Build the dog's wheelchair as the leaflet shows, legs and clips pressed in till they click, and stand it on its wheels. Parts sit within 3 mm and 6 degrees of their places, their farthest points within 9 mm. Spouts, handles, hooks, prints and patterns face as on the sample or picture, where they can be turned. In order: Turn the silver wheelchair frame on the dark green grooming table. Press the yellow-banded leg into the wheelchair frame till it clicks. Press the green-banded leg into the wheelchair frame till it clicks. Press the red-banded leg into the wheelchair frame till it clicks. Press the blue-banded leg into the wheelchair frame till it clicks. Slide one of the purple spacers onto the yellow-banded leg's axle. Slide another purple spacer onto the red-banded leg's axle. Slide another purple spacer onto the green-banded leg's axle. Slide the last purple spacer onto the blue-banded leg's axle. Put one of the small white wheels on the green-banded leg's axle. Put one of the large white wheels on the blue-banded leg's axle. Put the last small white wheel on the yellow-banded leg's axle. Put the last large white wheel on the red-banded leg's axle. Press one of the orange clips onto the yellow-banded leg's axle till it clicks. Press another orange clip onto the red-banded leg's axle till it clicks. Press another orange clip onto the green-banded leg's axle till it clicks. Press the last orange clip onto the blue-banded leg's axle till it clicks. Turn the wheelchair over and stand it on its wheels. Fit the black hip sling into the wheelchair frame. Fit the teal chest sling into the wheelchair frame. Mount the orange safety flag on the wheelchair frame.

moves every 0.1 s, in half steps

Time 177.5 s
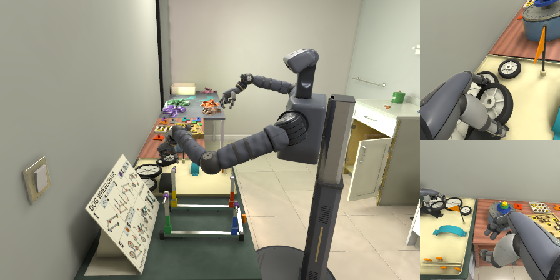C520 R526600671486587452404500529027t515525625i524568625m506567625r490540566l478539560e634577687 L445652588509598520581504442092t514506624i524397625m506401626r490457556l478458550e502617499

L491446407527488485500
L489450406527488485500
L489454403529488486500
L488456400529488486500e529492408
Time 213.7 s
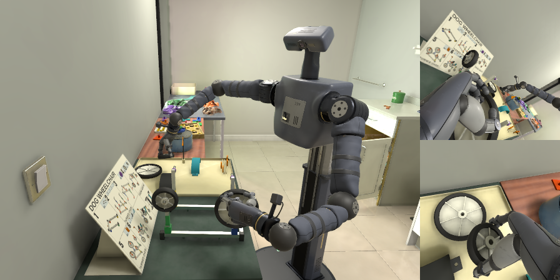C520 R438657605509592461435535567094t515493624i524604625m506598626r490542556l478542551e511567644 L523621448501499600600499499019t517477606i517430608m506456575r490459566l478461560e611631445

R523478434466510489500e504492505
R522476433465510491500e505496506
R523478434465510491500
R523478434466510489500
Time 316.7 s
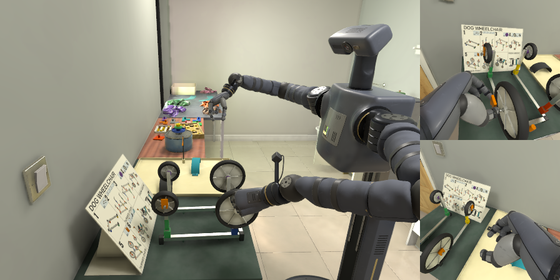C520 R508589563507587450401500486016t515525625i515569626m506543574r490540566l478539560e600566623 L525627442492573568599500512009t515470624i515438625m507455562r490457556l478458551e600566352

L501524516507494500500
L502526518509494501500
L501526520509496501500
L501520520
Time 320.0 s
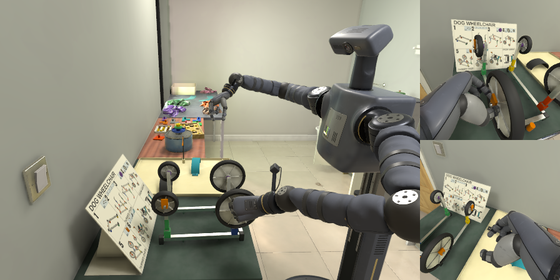C520 R509589563507587450401500486016t515525625i515569626m506543574r490540566l478539560e600566623 L525638449491573567600505508007t518468623i517437625m507455563r490457556l478458551e593576355

L500510500
L500500500
L499494502t500469486i505533484m500500499
L500488500
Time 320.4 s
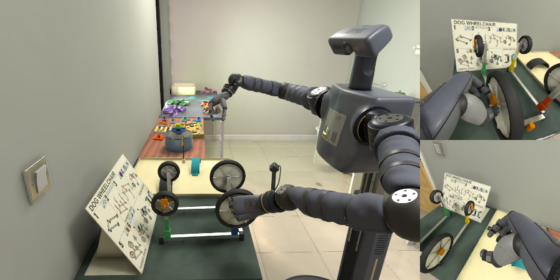C520 R508589563507587450401500486016t515525625i515569626m506543574r490540566l478539560e600566623 L525637450491574567600504509007t517469624i516437625m507455563r490457556l478458551e593575355

hold
L500492500
hold
hold
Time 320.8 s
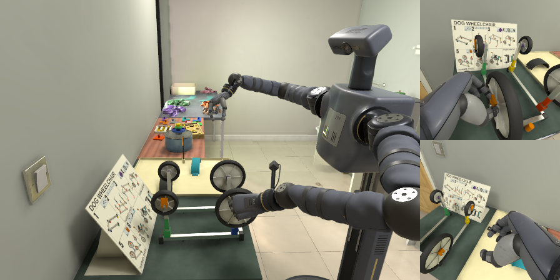C520 R508589563507587450401500486016t515525625i515569626m506543574r490540566l478539560e600566623 L525636450491574567600504509007t516468624i515437625m507455562r490457556l478458551e593575355

hold
L501500498
L501502498t502475491i504526489
L501502498t500491498i501509498
Lt500501500i499499500
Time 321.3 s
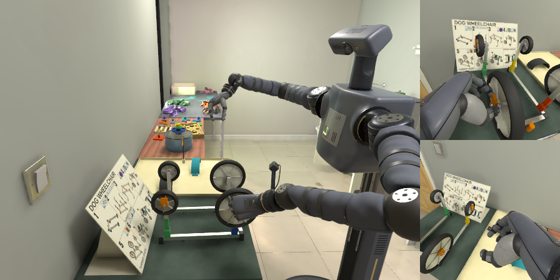C520 R508589563507587450401500486016t515525625i515569626m506543574r490540566l478539560e600566623 L525637449491574567600504509008t518469624i521437626m507455562r490457556l478458551e593575355

Lt498502500i496498500
L502498501t499503499i498497499
L503496492t500504499i499497499e505490496
L502492479t500504500i499496499m500501505r500502504l500501504e513482492
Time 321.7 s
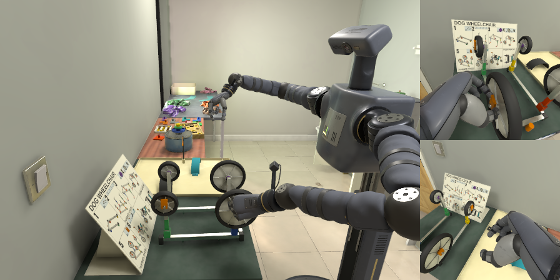C520 R508589563507587450401500486016t515525625i515569626m506543574r490540566l478539560e600566623 L525636449491574567600504509013t515472623i516433625m507455562r490457556l478458551e593574355

L502486465i500498500m500501506r500501503l500501503e526478486
L504482459m499500506r500502507l501502506e536478483
L505484465m499500506r500501504l500500503e532480485
L502488475m500500506r500500504l500500503e520484492
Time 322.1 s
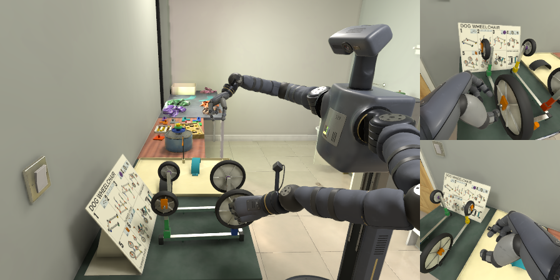C520 R509589563507587450401500486016t515525625i515569626m506543574r490540566l478539560e600566623 L526633441491574567600504509017t515475624i516431625m506456569r490459562l478460556e600570352

L501494488m500500502r500500502l500500502e509492497
Li499501500m500500502r500500502e501494498
Lm500500502r500500502
Lm500500502r500500502l501500501
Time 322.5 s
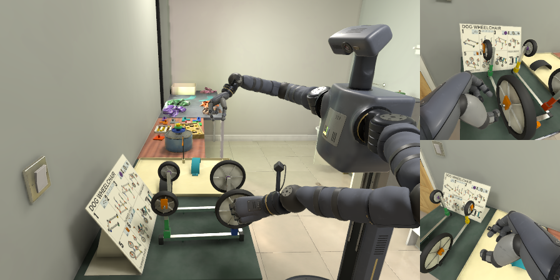C520 R508589563507587450401500486016t515525625i515569626m506543574r490540566l478539560e600566623 L526632440491574567600504509017t515475624i515431625m506457573r490459565l478460558e601568352

L500500500r500501501
R500506500e500506500 L500506500r500501501e500508500
R500518500e500518500 L500518500l500501501e500520500
R500530500e500530500 L500530500e500532500
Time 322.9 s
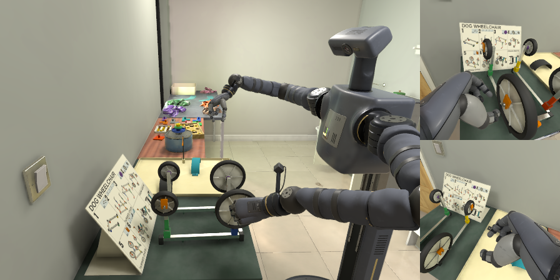C520 R509591563507587450401500486016t515525625i515569626m506543574r490540566l478539560e600568623 L526634440491574567600504509017t515475624i515431625m506456574r490460566l479461559e601570352

R500540500e500542500 L500540500e500542500
R500548500e500548500 L500550500e500548500
R500556500e502548501 L500556500e499552502
R500550500e502544501 L500550500e499548502
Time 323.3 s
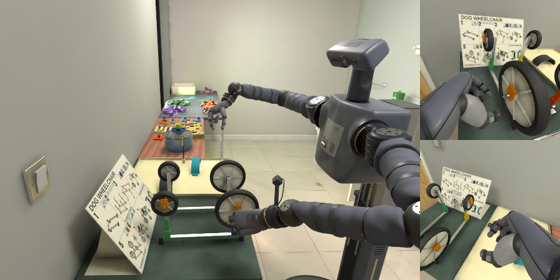C520 R508602563507587450401500486016t515525625i515569626m506543574r490540566l478539560e601578623 L526645440491574567600504509017t515475624i515431625m506456574r490460566l479461560e601581352

R500542500e500540500 L500542500e500542500
R500540500e500540500 L500538500e500540500
R500540500e500540500 L500540500e500540500
R500540500e500538500 L500540500e500540500
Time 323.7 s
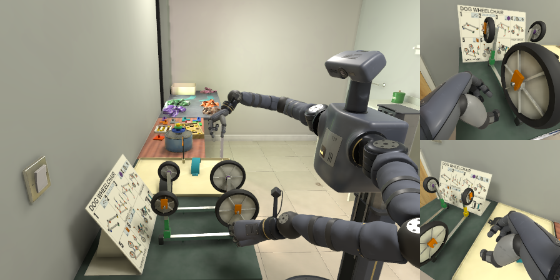C520 R508611563507587450401500486016t515525625i515569626m506543574r490540566l478539560e601587623 L526654440491574567600504509017t515475624i515431625m506456574r490460566l479461560e601590352

R501540498e500538500 L500540500e500540500
R500538500e500540500 L502538501e500540500
R502538501e500542500 L502538501e500540500
R500542500e500544500 L500544500e500542500
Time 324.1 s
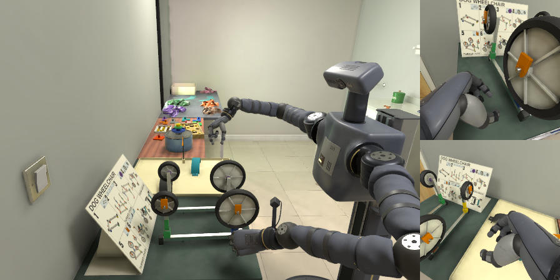C520 R508620563507587450401500486016t515525625i515569626m506543574r490540566l478539560e601596623 L526663440491574567600504509017t515475624i515431625m506456574r490460566l479461560e601599352

R500540500e500540500 L500540500e500540500
R500536500e500538500 L500536500e501536498
R500528500e498538499 L501530498e503534499
R500520500e498532499 L501520498e504526498
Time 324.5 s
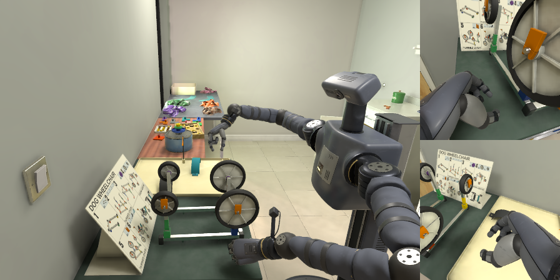C520 R508628563507587450401500486016t515525625i515569626m506543574r490540566l478539560e601605623 L526672440491574567600504509017t515475624i515431625m506456574r490460566l479461560e601608352

L500508500e500512500
Le500504500
hold
hold
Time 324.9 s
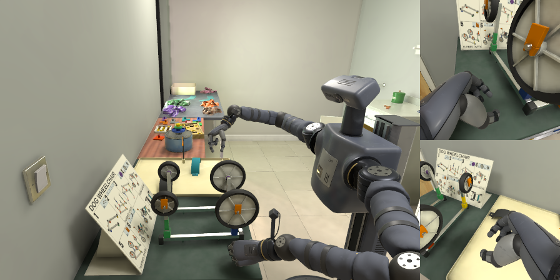C520 R508629563507587450401500486016t515525625i515569626m506543574r490540566l478539560e600607623 L526673440491574567600504509017t515475624i515431625m506456574r490460566l479461560e601609352

hold
hold
Le506510499
Le510520500
Le513524499
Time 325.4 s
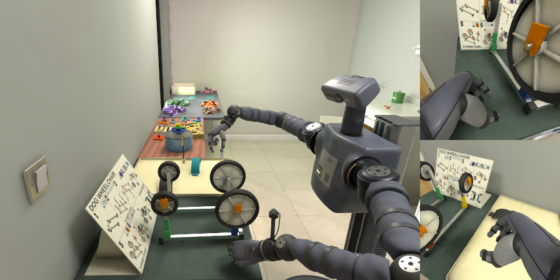C520 R508629563507587450401500486016t515525625i515569626m506543574r490540566l478539560e600607623 L526673440491574567600504509017t515475624i515431625m506456574r490460566l479461560e602611351

Le513522499
Le516526499
Le513528502
Le514526500
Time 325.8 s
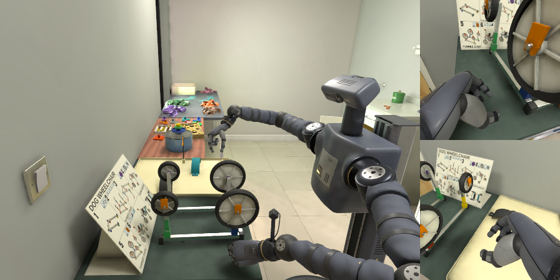C520 R508629563507587450401500486016t515525625i515569626m506543574r490540566l478539560e600607623 L526673439491574567600504509017t515475624i515431625m506456574r490460566l479461560e605617351

Le513526502
Le513526502
Le515528503
Le514530505
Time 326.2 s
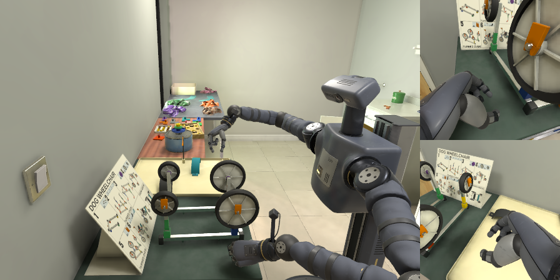C520 R508629563507587450401500486016t515525625i515569626m506543574r490540566l478539560e600607623 L526673440491574567600504509017t515475624i515431625m506456574r490460566l479461560e608623352

Le515532506
Le515532506
Le516536508
Le517540511
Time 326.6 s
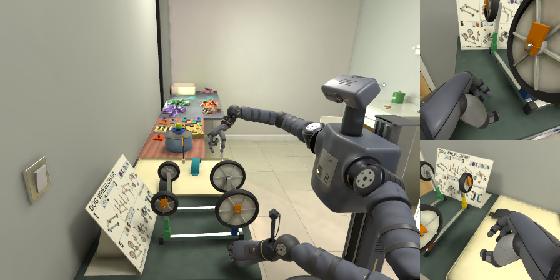C520 R508629563507587450401500486016t515525625i515569626m506543574r490540566l478539560e600607623 L525673439491574567600504509017t515475624i515431625m506456574r490460566l479461560e612630353

Le520544514
Le519548518
Le521552522
Le521556526
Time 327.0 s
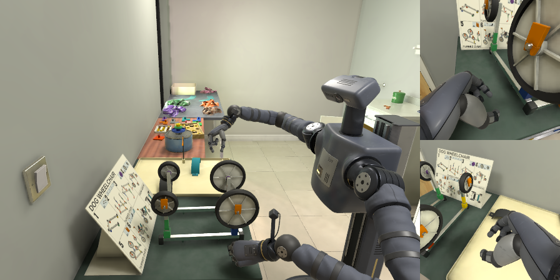C520 R508629563507587450401500486016t515525625i515569626m506543574r490540566l478539560e600607623 L526673440491574567600504509017t515475624i515431625m506456574r490460566l479461560e616641357

Le522562532
Le520558535
hold
hold
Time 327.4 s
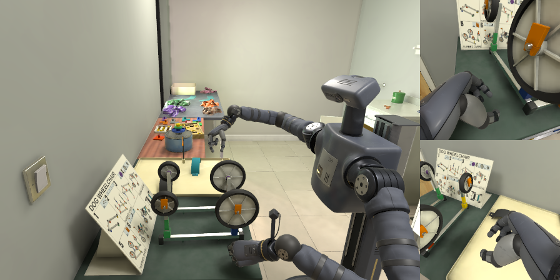C520 R508629563507587450401500486016t515525625i515569626m506543574r490540566l478539560e600607623 L525673440491574567600504509017t515475624i515431625m506456574r490460566l479461560e620651363

hold
hold
hold
Re497508498
Re497516498
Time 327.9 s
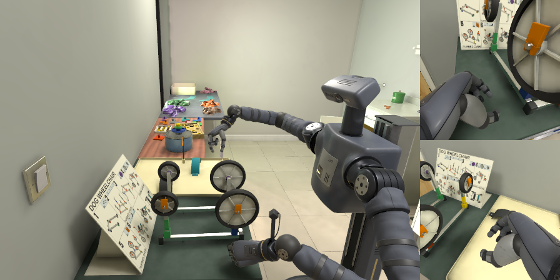C520 R508629563507587451401500486016t515525625i515569626m506543574r490540566l478539560e600608623 L526673440491574567600504509017t515475624i515431625m506456574r490460566l479461560e619651363

R501502498e495520497
Re493526495
Re493526495
R500500500e492528494
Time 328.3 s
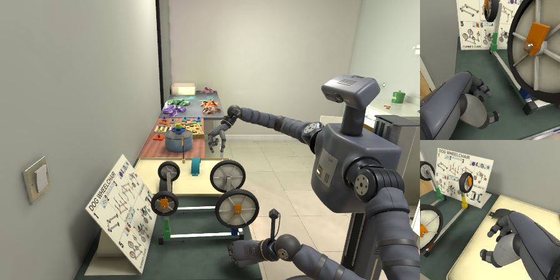C520 R509630563507587450401500486016t515525625i515569626m506543574r490540566l478539560e599613622 L525673440491574567600504509017t515475624i515431625m506456574r490460566l479461560e619651363

Re487534491
Re488540489
Re487546487
Re481550482
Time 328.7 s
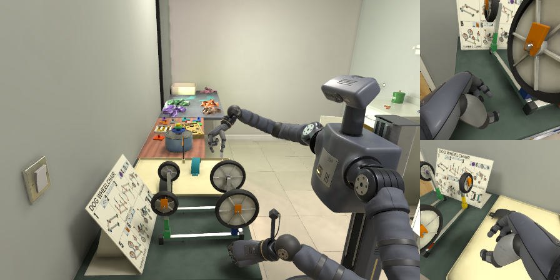C520 R508629563507587450401500486016t515525625i515569626m506543574r490540566l478539560e596621620 L525673440491574567600504509017t515475624i515431625m506456574r490460566l479461560e619651363

Re484540484
hold
hold
hold
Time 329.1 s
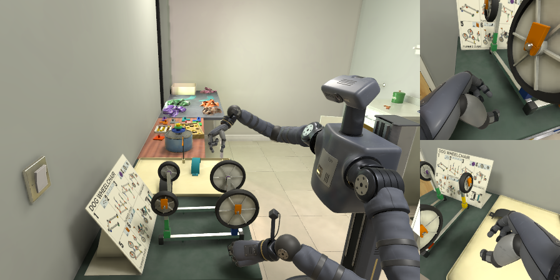C520 R508630563507587450401500486016t515525625i515569626m506543574r490540566l478539560e594626618 L525673440491574567600504509017t515475624i515431625m506456574r490460566l479461560e619651363

Lt500501501i500498501m500500501
Lt499510502i500488502m499499513
Lt499523502i503478502m498486535
Lt500531499i506471499m497456547
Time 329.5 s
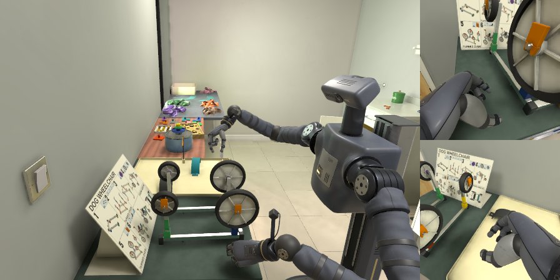C520 R508630563507587450401500486016t515525625i515569626m506543574r490540566l478539560e594626618 L525673440491574567600504509044t514491626i516414628m505451600r490460566l479461560e619651363

Lt501527497i506477497m499445536
Li506486497m502457516
Lm503474501
Lm502489499
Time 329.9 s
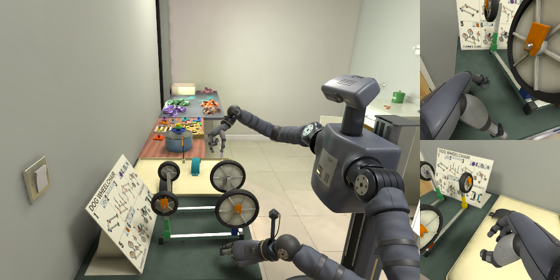C520 R508630563507587450401500486016t515525625i515569626m506543574r490540566l478539560e594626618 L525673440491574567600504509096t516512623i523395624m506397626r490460566l479461560e619651363

hold
Rt500498500i500502500m500500501
Rt500490501i501512501m499501513
Rt500477501i503524501m498517537
Rt500469499i506530499m497540547
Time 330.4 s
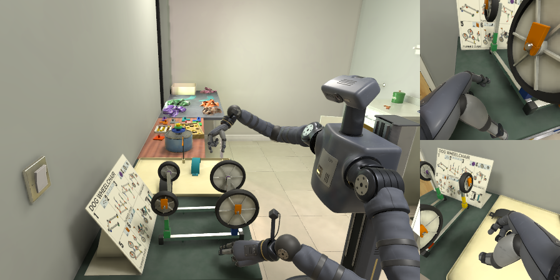C520 R508630563507587450401500486033t515515626i516582627m505545591r490540566l478539560e594626618 L525673440491574567600504509096t516512623i523394624m506394625r490460566l479461560e619651363

Rt501473497i504523498m499554535
Ri506513497m502543515
Rm503527502
Rt500498499
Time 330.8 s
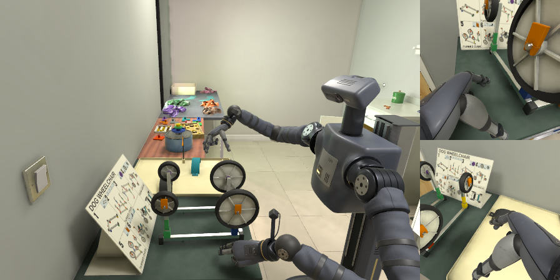C520 R508630563507587450401500486096t515489623i523602625m506601626r490540566l478539560e594626618 L525673440491574567600504509096t516512623i523394624m506394625r490460566l479461560e619651363

Ri501501500m500501499 Lt499499500i500501500m500501500
R492510490494498501500t500508501i500493499m500489499 L480498501507500500500t499491501i500509501m500509500
R480526476485496504500t500517502i500491500 L448494501515500503500t500485501i500513501m500512500
R462542460477496506500t500516501i500490499m500488500 L418492500521502505500t500485501i500513500m500512500
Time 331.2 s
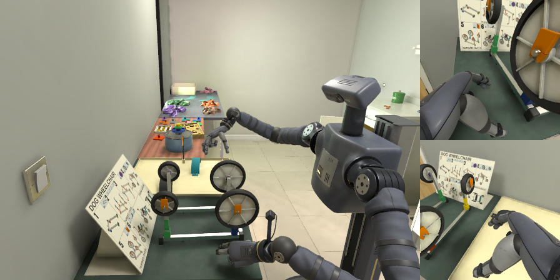C520 R507632561507584446401498484084t516496624i523595626m506596625r490540566l478539560e593630616 L520672440491570571600504509086t515504624i523403626m506402625r490460566l479461560e616653365

R450552446471494507500t499513500i500489499m500487500 L402494498525502502500t500487500i500511500m500512500
R441554441468494505500t499511500i500489500m500488501 L393494497525500502500t500487500i500512500m500512500
R438552438466494501500t500513500i500487500m500488500 L393494497523500501500t500486500i500512500m500512500
R435548439466494501500t500512500i500488500m500488500 L393494500522502500500t500488500i500512500m500512500
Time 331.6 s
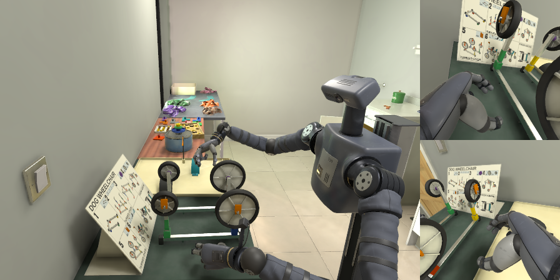C520 R494643547508569428402491481053t515513625i523581625m506581626r490540566l478539560e585644605 L497670440491555583600504508054t515487624i523419625m506417625r490460566l479461560e600657373

R431546438467496499500t500503500i500498500m500498500 L393492504524502500500t500501500i501500500m500501500
R431548438467496495500t501514497i500493499m500493498r500500498l500500498 L394490513524502500500t501492499i500504500m500505499r500500498l500499499
R431548441471496492500t500503500i500497500m500497500r500499500l501500500 L396490521523500499500t500498500i500504500m500505500r500499500l500499500
R433548442477500491500t501509499i500494500m500493499r500500499l501500499 L405492529519498496500m500505500r500499500
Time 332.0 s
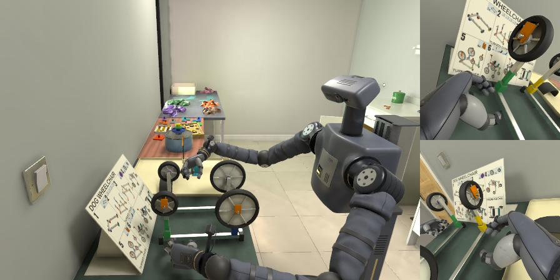C520 R479653533513548414403490479032t515525623i523572625m506573624r490540565l479539559e572653588 L474667443493539592600502507040t516479624i524425626m506424625r490460565l478461559e580659389

R434548440480502491500t501518495i499489498m500488497r500501498l500501498 L418498536514498497500t500499500i500502500m500501500r500500501
R436548437485506490500t500497500i500501500m500501500r500500501l500500501 L445500528508498498500t501485497i499507498m500506498r500500498l501500498
R435546436489512488500 L478502511t499500500i500501500m500501500r500501500l501501500
R440538442492516490500t499487503m500507502r500500502l500500501 Lt500493498i500504499m500505499r500500499l500500499
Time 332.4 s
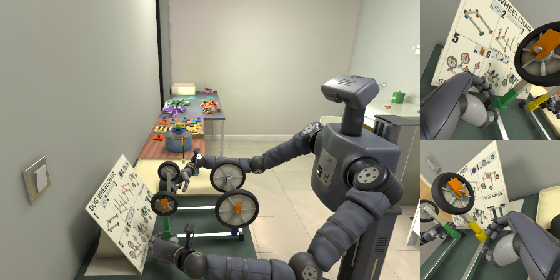C520 R464663519513535407401496484028t515527623i523570625m506570624r490540566l479539559e561653571 L461667449493532594600500507027t516472623i523431624m506429624r490460565l479461559e568655401

R452528450496516492500 Lt499507501i501497501m500498501r500500501l500500501
R468516469497512493500
R485506490
Rl500500501
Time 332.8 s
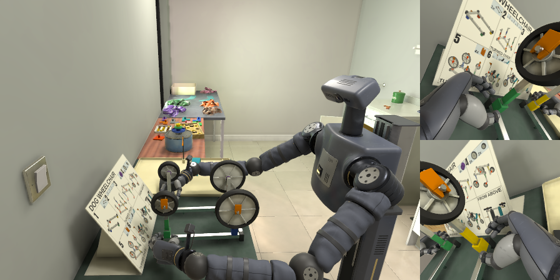C520 R456667511508532406400500492036t515521624i523573625m506572625r490540566l479540559e556652563 L461667448493532594600500508035t515478624i524428625m506428625r490460566l479461560e569655400

R502500501
hold
hold
R500504490 L498504513
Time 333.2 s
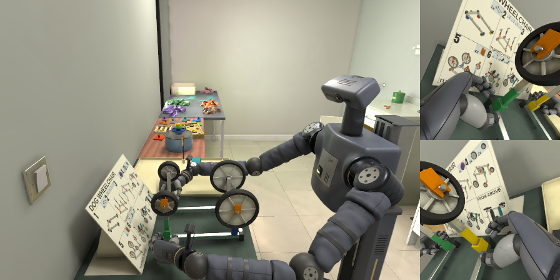C520 R457667511508533406400500492036t515521624i523573625m506572625r490540566l478540560e557652563 L461667448493532594600500508035t515478624i524428625m506427625r490460566l479461560e569655400

R500508476 L499508526
R503510468 L500510532
R503510471 L500508529
R502506472 L499506526
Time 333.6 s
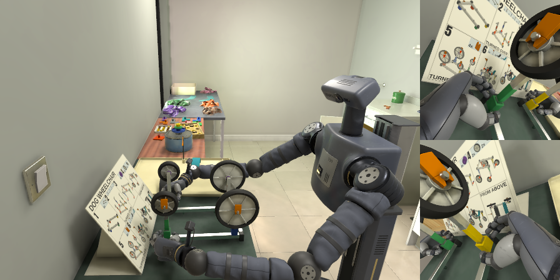C520 R457669505508532406400500492036t515521624i523573625m506572625r490540566l478540560e557653560 L461669454493533594600500508035t515478624i524428625m506427625r490460566l479461560e568656403

R502506479t500504500i500497500m500497500 L498504521t500496500i500504500m500504500
R501506488t500505500i500496500m500496500 L499504512i500505500
R501504496t500505500 Lt500496500i500505500m500504500
R501504498t500504500i500496500m499496500 Lt500496500i500506500m500505500
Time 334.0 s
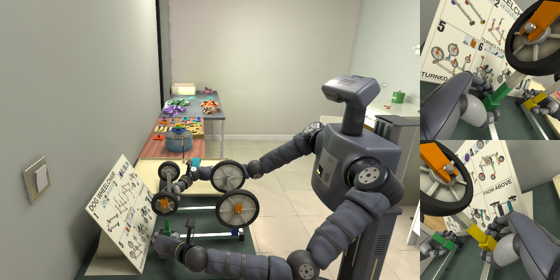C520 R457669502507532406400500492029t515526624i523569625m507569625r490540566l478540560e557654558 L461669457493532594600500508028t515475624i524433625m507431625r490460566l479461560e568657405

Rt500504500i500496500m499496500 Li500505500
Rt500499500m500496501 Lt500497500i500506500m500505500
Ri500496500m500495500 Lt500502500i500501500m500505500
Rm500495500 Lm499505500
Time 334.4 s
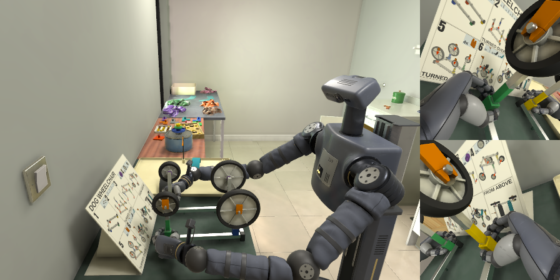C520 R457669502507532406400500492026t515525625i523565625m507566626r490540566l478540560e557654558 L461669457493532594600500508023t515474624i524437626m507435626r490460566l479461560e568657405

Ri500496501m499494500 Lm499506500
Ri500496501m499494500 Lm499506500
Ri500495500m499493499 Lm500506499
Ri500493499m500493499
